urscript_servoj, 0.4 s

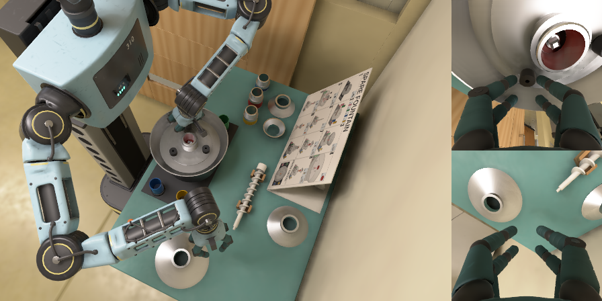R joints 54 54 -61 109 56 -96 4, 484 -269 171, 17 -17 -97, 72 70 1, 29, tips 18 -22 131, 19 23 131, -19 22 131, -19 -22 131. L joints 84 22 -108 124 -88 83 -18, 229 59 144, -26 17 -95, -49 -87 -2, 28, tips 18 22 131, 19 -22 131, -19 -23 131, -19 23 131. Torso joints 738. Base. Camera 570 -399 1143, -16 38 -91, 91 42 1
servoj([0.9368, 0.9416, -1.0674, 1.9056, 0.9773, -1.6673, 0.0648]) # right
rq_move(190) # right
set_thumb([0.018, -0.022, 0.131]) # right
set_index([0.019, 0.023, 0.131]) # right
set_middle([-0.019, 0.022, 0.131]) # right
set_ring([-0.019, -0.022, 0.131]) # right
servoj([1.4727, 0.3855, -1.8811, 2.1632, -1.5433, 1.4466, -0.3140]) # left
rq_move(190) # left
set_thumb([0.018, 0.022, 0.131]) # left
set_index([0.019, -0.022, 0.131]) # left
set_middle([-0.019, -0.023, 0.131]) # left
set_ring([-0.019, 0.023, 0.131]) # left
set_torso([0.738])
set_base([0.000, 0.000, 0.0000])

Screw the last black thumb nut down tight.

set_index([0.019, 0.022, 0.131]) # right
servoj([1.4730, 0.4377, -1.8825, 2.2326, -1.6176, 1.3867, -0.1676]) # left
rq_move(191) # left
set_base([0.000, 0.000, 0.0002])
